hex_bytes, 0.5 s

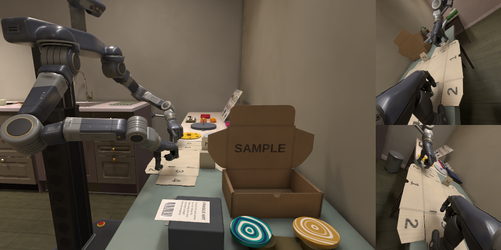R -86 330 780, 13 98 17, 55 -22 81, 30, tips 16 16 107, 16 78 108, 6 44 74, -10 40 66, -21 39 60. L -81 340 1095, 7 98 -20, -33 21 92, 30, tips 16 -16 107, 16 -78 107, 6 -44 75, -10 -40 66, -21 -40 59. Base. Camera 357, 0 21 98, 100 1 0

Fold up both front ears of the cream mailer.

8C56B583980882875BB128008008008008008008008008008008008008008008008078068017FE7EB80CB1A800800800800800800800800800800800800800800800800800800
